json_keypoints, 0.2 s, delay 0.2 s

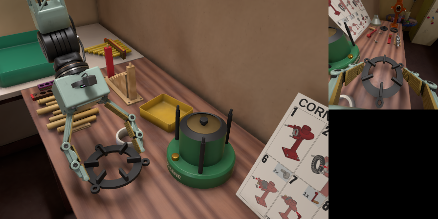R 650 -292 865, 6 -70 -72, -100 -8 -1, 144. Camera 480 -800 1397, 44 69 -58, 84 -54 0
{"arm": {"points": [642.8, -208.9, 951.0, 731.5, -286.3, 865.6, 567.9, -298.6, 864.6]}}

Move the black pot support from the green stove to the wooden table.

{"arm": {"points": [636.9, -206.5, 915.6, 718.4, -285.2, 829.5, 565.7, -294.2, 829.2]}}
